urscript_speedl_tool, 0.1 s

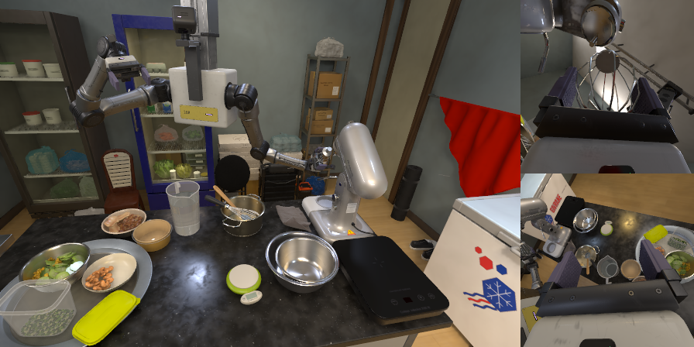R -435 130 920, 60 53 -60, -74 10 -66, 94. L 346 521 1235, 11 -70 -70, -3 -71 71, 86. Base. Camera 1569, 2 45 89, 100 -4 0

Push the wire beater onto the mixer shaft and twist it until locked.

speedl(in_tool([0.000, 0.000, 0.000, 0.00, 0.00, 0.00]), a=5) # right
rq_move(0) # right
speedl(in_tool([0.071, 0.018, -0.008, -0.26, 0.03, 0.22]), a=5) # left
rq_move(48) # left
set_base([0.000, 0.000, 0.00])
